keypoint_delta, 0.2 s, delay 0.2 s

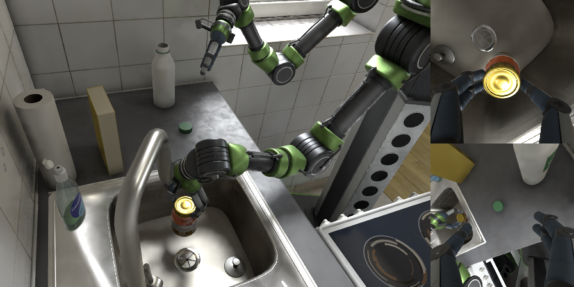R 8 493 932, -34 89 -31, 7 35 94, 106, tips 0 -62 145, 12 61 147, -12 61 146. L -25 712 548, 0 100 1, -84 0 54, 56, tips 0 37 145, 12 -36 146, -12 -37 147. Camera 1675, 5 66 75, 100 -8 0

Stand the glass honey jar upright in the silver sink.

R500510500500499496501502505t500500500i500500500m500500500 L500508500513501493488501509t500476494i500520496m500521496
